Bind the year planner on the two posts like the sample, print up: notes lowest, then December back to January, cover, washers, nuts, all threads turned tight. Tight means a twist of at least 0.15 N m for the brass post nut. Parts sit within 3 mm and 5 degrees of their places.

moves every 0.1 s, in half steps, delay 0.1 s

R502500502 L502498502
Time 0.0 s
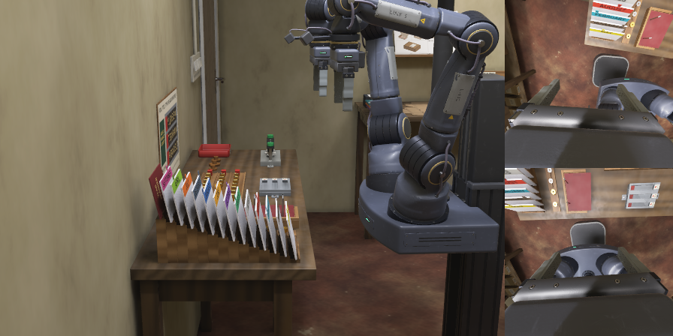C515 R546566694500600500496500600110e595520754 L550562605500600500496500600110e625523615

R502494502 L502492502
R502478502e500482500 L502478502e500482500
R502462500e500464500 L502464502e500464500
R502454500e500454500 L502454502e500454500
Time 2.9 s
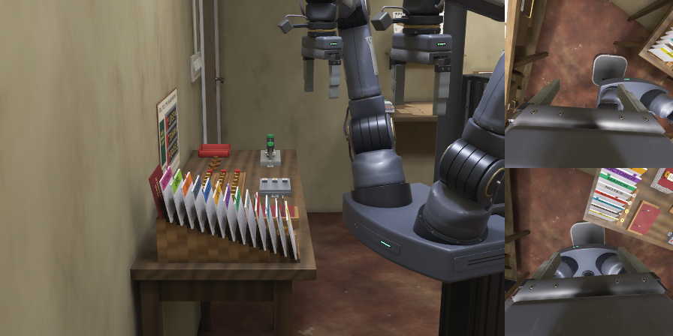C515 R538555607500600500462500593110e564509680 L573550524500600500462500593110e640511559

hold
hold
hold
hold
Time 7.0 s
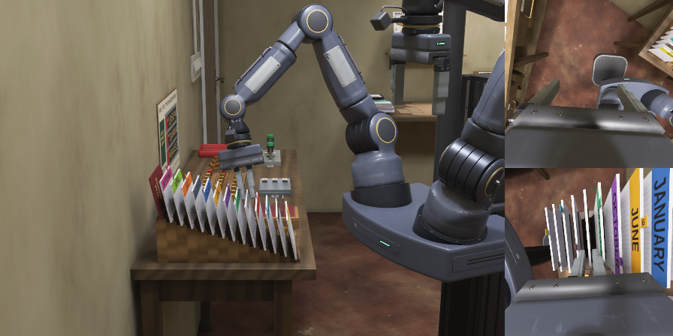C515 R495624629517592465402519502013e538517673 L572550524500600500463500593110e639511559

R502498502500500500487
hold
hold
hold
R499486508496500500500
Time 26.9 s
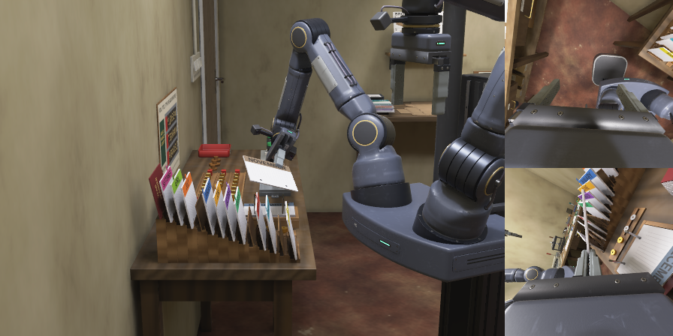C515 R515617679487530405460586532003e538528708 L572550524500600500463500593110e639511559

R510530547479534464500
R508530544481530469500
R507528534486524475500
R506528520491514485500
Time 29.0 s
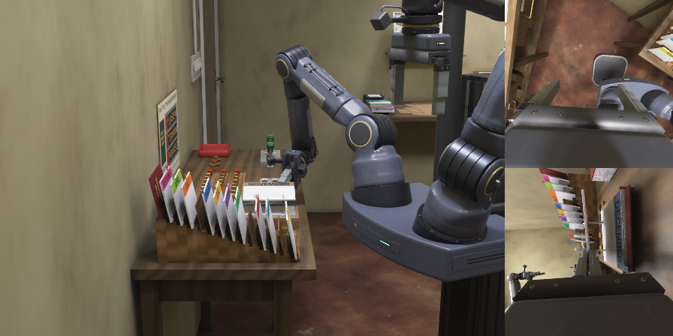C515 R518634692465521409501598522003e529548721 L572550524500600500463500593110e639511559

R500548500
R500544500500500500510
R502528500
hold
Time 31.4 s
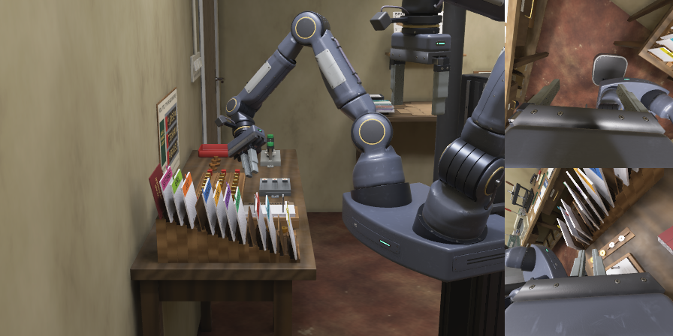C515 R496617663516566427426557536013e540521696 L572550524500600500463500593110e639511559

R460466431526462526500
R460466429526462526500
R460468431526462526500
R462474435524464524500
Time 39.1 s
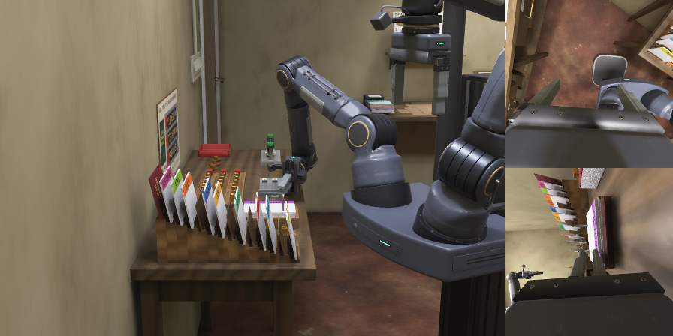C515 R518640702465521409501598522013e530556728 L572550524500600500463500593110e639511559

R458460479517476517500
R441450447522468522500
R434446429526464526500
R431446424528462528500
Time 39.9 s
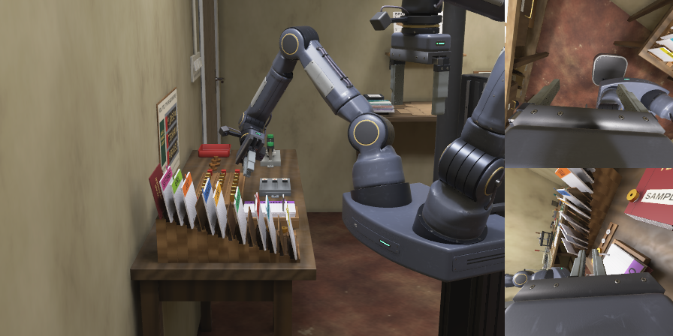C515 R492620681498547412453578542013e532532706 L572550524500600500463500593110e639511559

R428454428528462528500e498476448
R426456428526462528500
R426456430526462528500
R424454430529462530500
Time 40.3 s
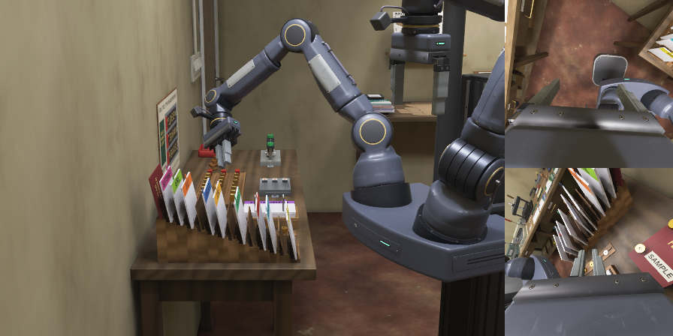C515 R476611665511565425427557539013e532526695 L572550524500600500463500593110e639511559

R424454430529460530500
R424456430528462528500
R426458432528464528500
R424456430529462530500
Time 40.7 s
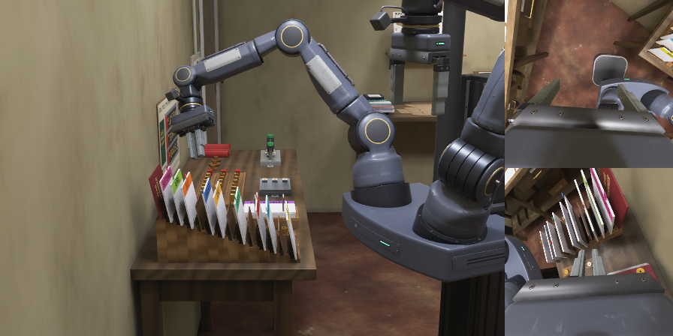C515 R459601650514582445408532524013e526527685 L572550524500600500463500593110e639511559

R428462436526464526500
R443482441520470520500
R464512453513480515500
R485538465507490509500
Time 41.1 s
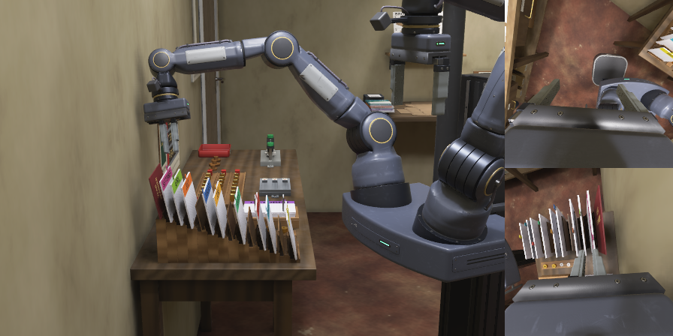C515 R445596636511592463401513504013e517534671 L572550524500600500463500593110e639511559

R500554474
R506554481
R507542485e497504488
R505522494
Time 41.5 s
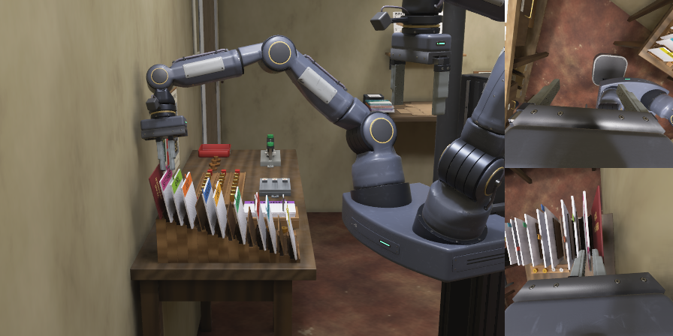C515 R444607631509593466401510502013e514537667 L572550524500600500463500593110e639511559

R504506498
hold
hold
R510496501
R518496500500500500487
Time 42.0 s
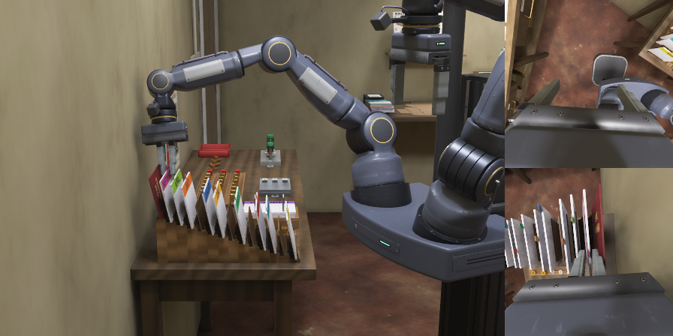C515 R445609630509593465401510502013e514537666 L572550524500600500463500593110e639511559

R516496501
hold
hold
hold
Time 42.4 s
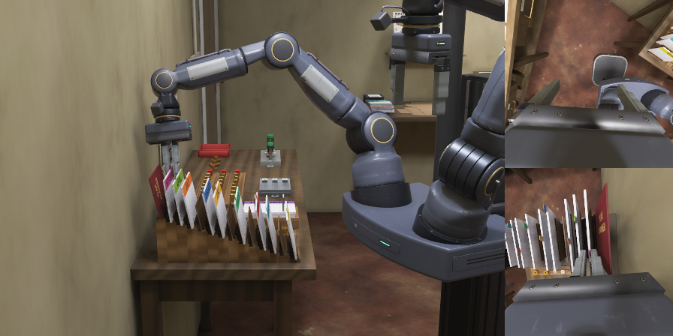C515 R447608630509593465401510502004e516535667 L572550524500600500463500593110e639511559

R502500502
R502496504
R499474514494502501500
R496444528488502501500
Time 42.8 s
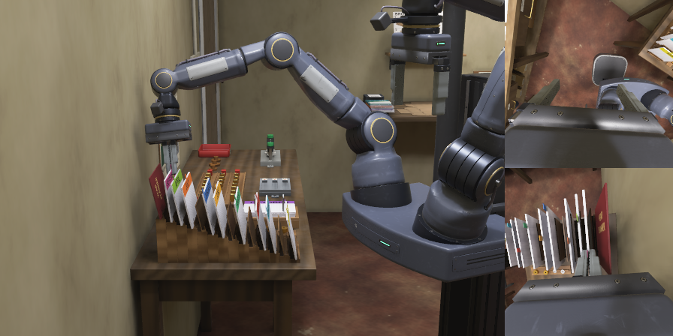C515 R447608630509593465401510502003e516535667 L572550524500600500463500593110e639511559

R494416549476502500500
R493398561466504501500
R492388569460504501500
R496390567460504499500
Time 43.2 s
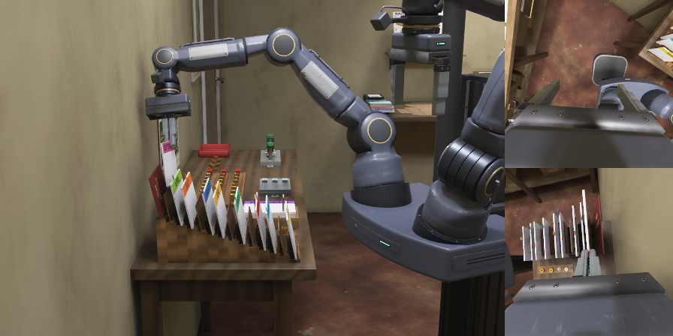C515 R445589641507585447401510503003e518533677 L572550524500600500463500593110e639511559

R511418563461510495500
R531456558465516487500
R557500551470524476500
R576536544475530468500
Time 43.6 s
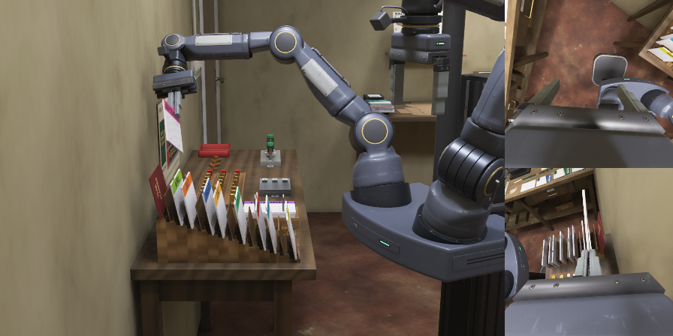C515 R448575655506567426402517508003e522532689 L572550524500600500463500593110e639511559

R588554543479532462500
R588556543479532462500
R586558541479532464500e538482519
R584560541479530464500
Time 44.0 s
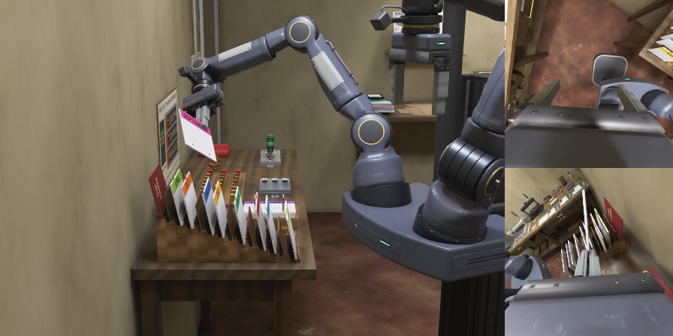C515 R466586664502552415415546526003e534525698 L572550524500600500463500593110e639511559

R584560541479532462500
R584560543479532462500
R586560543479532462500
R586560545479530464500
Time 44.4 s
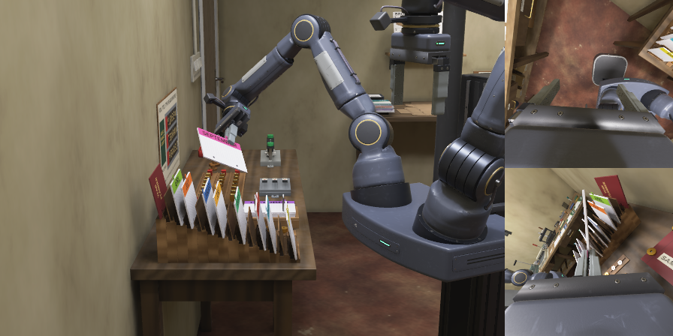C515 R484600673493538408439571534003e540524702 L572550524500600500463500593110e639511559

R584558543479530464500
R584560543479532464500
R582562545479532462500
R580560545477532464500
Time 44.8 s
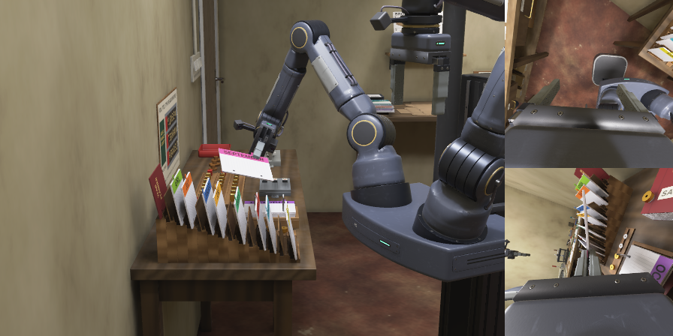C515 R502613682479527406469590532003e539528708 L572550524500600500463500593110e639511559

R574556542479528468500
R565552537484524471500
R546546524488516479500
R523534510495508490500
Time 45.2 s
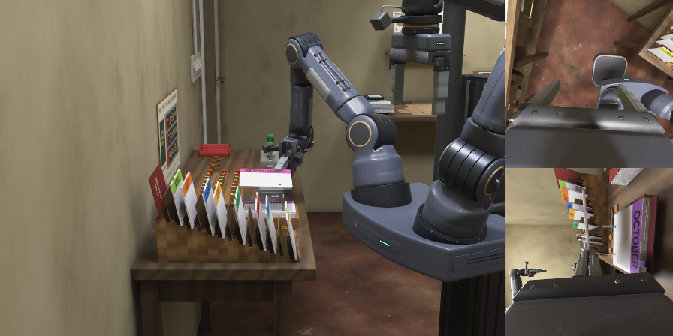C515 R516625691465520408497597522003e536538719 L572550524500600500463500593110e639511559

R508518503
R504506500500500498500
hold
R500498500500500500500
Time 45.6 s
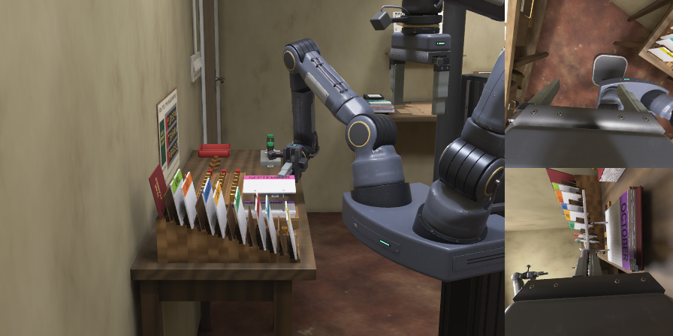C515 R518628692464519409501598521003e535543722 L572550524500600500463500593110e639511559

R500498500
hold
R502500500
R502504500
R502510500502502500500
R502514500
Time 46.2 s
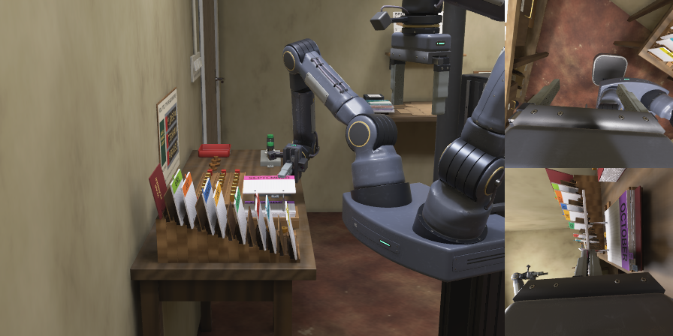C515 R518629692464520409501598521003e534543722 L572550524500600500463500593110e639511559

R502518500
R502520500
R502514500
hold
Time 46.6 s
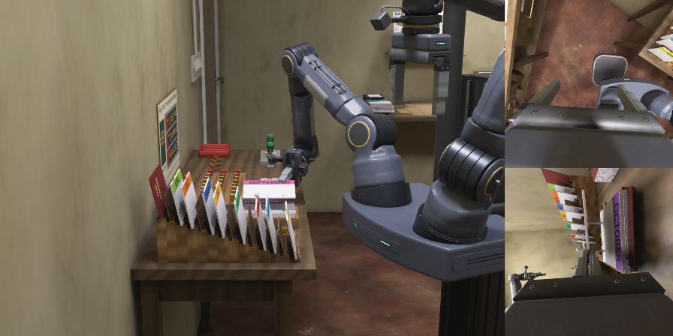C515 R518633692463520409501598521003e533546724 L572550524500600500463500593110e639511559

R502502500
hold
hold
R502516500
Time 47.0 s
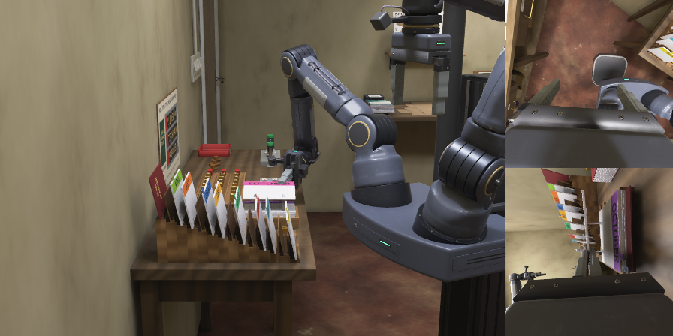C515 R518633692463519409500598521003e533547724 L572550524500600500463500593110e639511559

R502530500
R500538500
R500536500500500500510
R502522498
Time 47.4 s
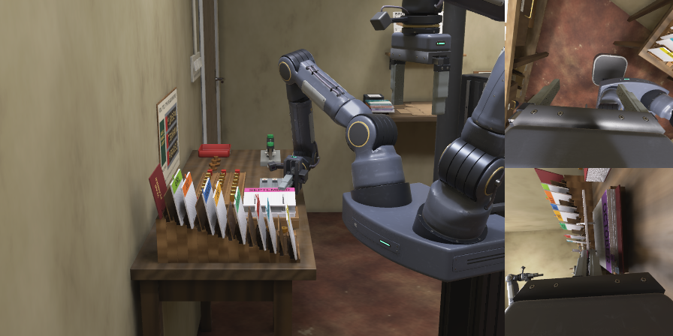C515 R518639692463520409501598521003e531552726 L572550524500600500463500593110e639511559

hold
R502498500
hold
hold
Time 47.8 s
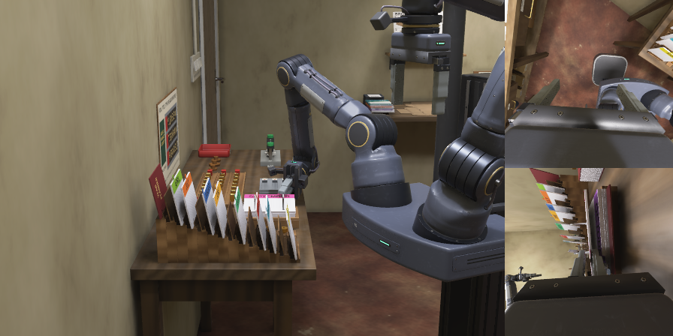C515 R518642692463520409501598521013e530554727 L572550524500600500463500593110e639511559

R500498504
R502492526e500502500
R502488552
R503484562500498502500
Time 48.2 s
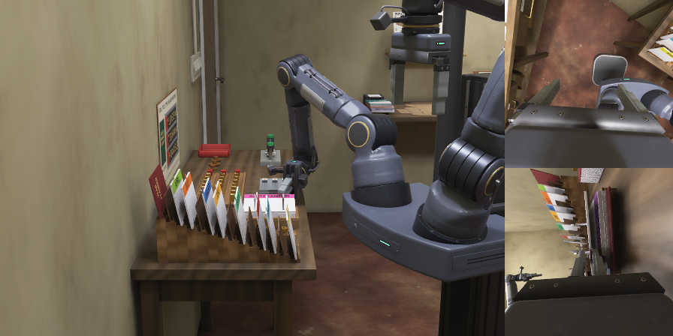C515 R518641694463520409501598521013e530555727 L572550524500600500463500593110e639511559

R502482552502496504500
R497478516509486509500
R492472481517476515500
R487468447522468520500
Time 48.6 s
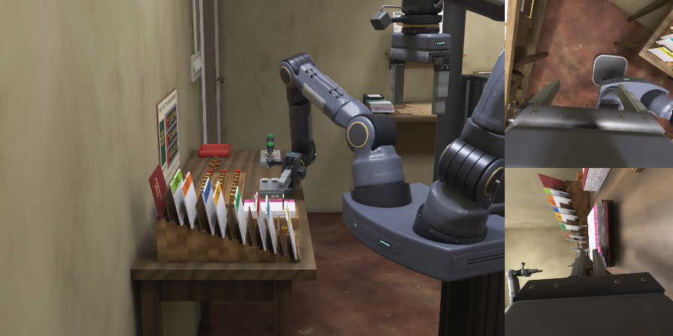C515 R518638704467522408497597524013e532553728 L572550524500600500463500593110e639511559

R486464427524464524500
R485462421526460526500
R485464423528460526500
R485466423528460526500
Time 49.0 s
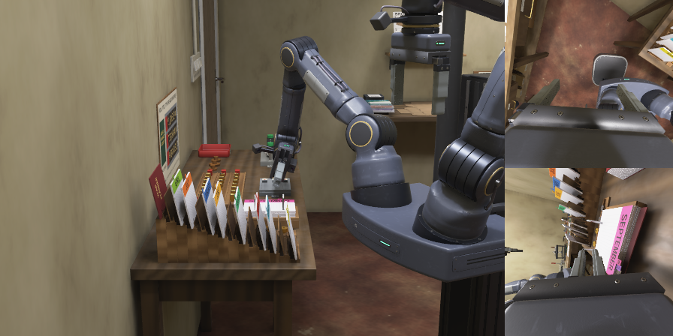C515 R514631690487535407473589537013e533538716 L572550524500600500463500593110e639511559

R484468425526460526500
R484470427526460526500
R484472429526460526500
R482472427526460526500
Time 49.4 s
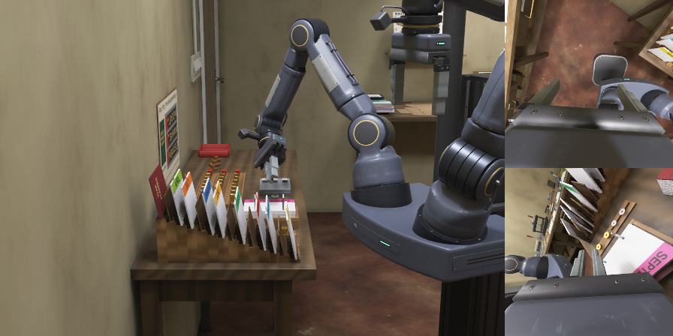C515 R511624674505552415445573541013e540525704 L572550524500600500463500593110e639511559

R482474429526460526500
R480476429526460526500
R480476427526460528500
R478476430526462526500
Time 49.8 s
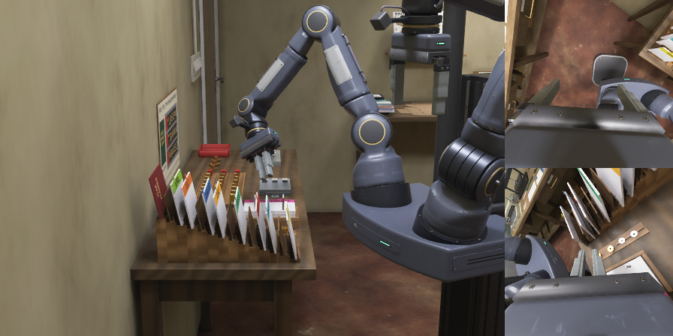C515 R506619658517570431421552533013e547518696 L572550524500600500463500593110e639511559

R478474432526462526500
R478476432526460526500
R480480433526462526500
R485498439520470520500
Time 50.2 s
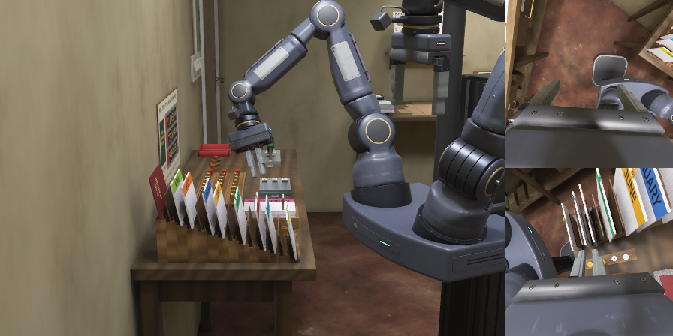C515 R501614643519586452406530515013e549515691 L572550524500600500463500593110e639511559

R494522452513480513500
R505546463
R512556473502498502500
R513552483
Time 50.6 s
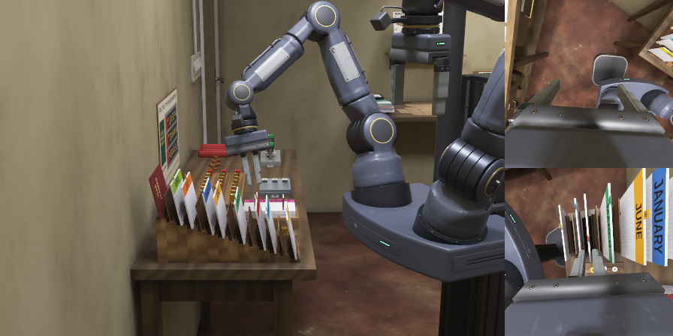C515 R499618632517592465402518502013e543517685 L572550524500600500463500593110e639511559

R511540487
R507522493
hold
hold
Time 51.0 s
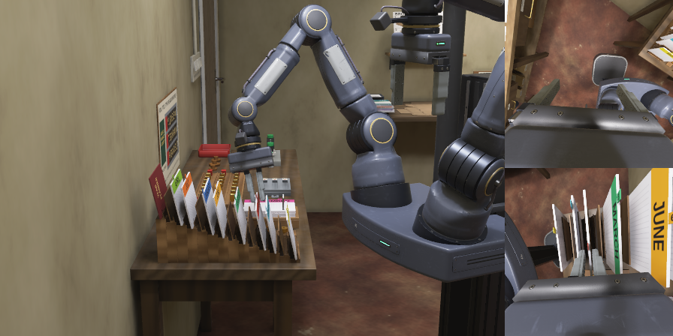C515 R501627629516592466402518502013e538519683 L572550524500600500463500593110e639511559

hold
hold
R502498502500500500487
hold
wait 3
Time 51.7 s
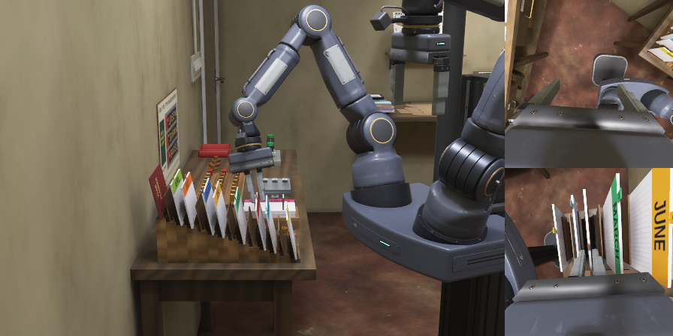C515 R501627629516592466402518502006e538519683 L572550524500600500463500593110e639511559

hold
R500494504498500500500
R497474516492500501500
R493448533486502501500
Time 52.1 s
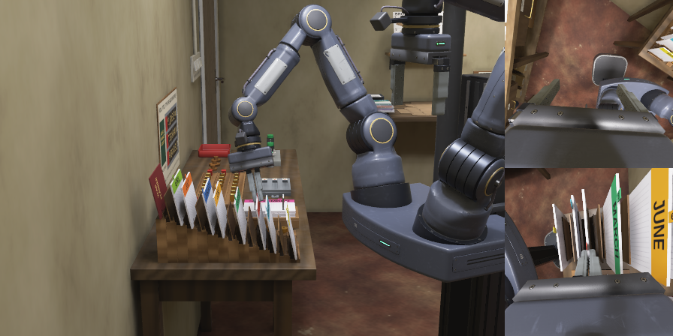C515 R501626630517592464402519502003e538519683 L572550524500600500463500593110e639511559

R489422555472506502500
R488406571460508501500
R487402579454510498500
R490414577455514496500
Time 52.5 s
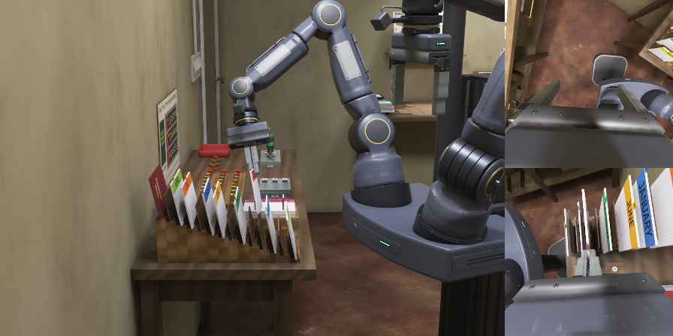C515 R499609642513582444402518503003e550515693 L572550524500600500463500593110e639511559

R502448570461520487500
R515488557468526477500
R522514550473532468500
R528526546477534464500
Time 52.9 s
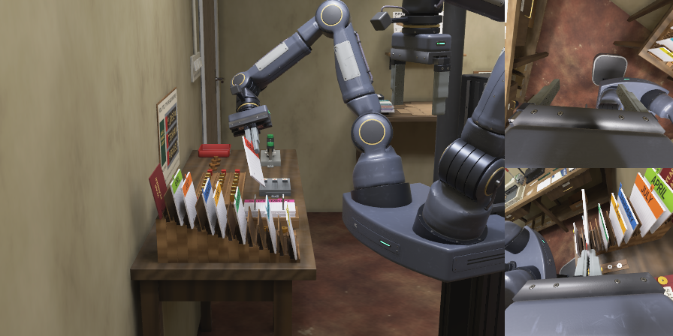C515 R499600656510562422406531512003e555515697 L572550524500600500463500593110e639511559

R530532546479536462500
R528532546479536462500
R530532546479534462500
R528532546479534464500e463524519
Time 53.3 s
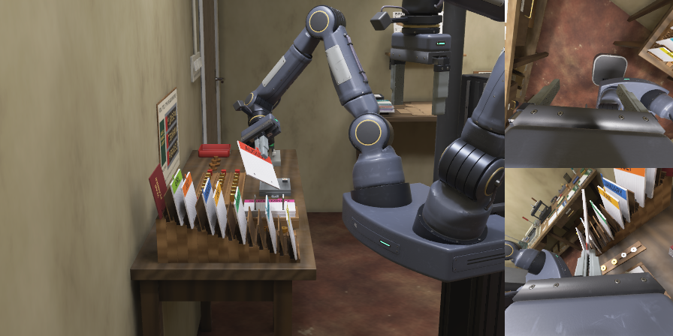C515 R505607666503546411424559528003e550518700 L572550524500600500463500593110e639511559

R528532546479534464500
R526534546479534464500
R526534548479534464500
R526532548479534464500
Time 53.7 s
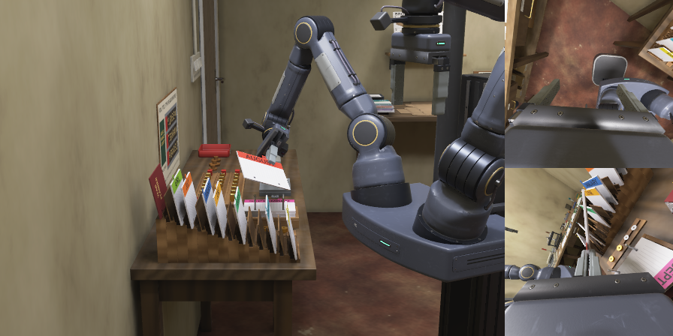C515 R510614676490532406452581533003e542524705 L572550524500600500463500593110e639511559

R526532548479536462500
R524532546479534464500
R524534546481532467500
R519534541484528471500
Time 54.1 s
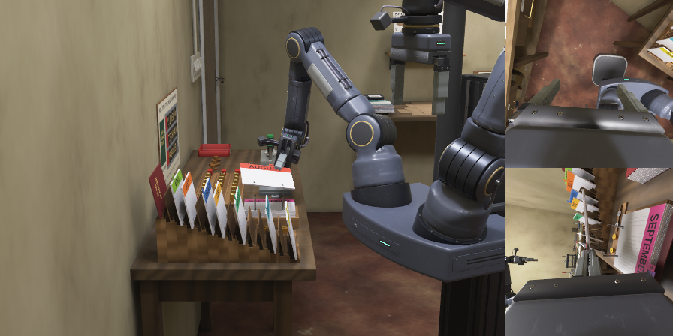C515 R516622687473522406485595527003e536534714 L572550524500600500463500593110e639511559

R514532527488520479500
R509526513493510489500
R504514504
hold
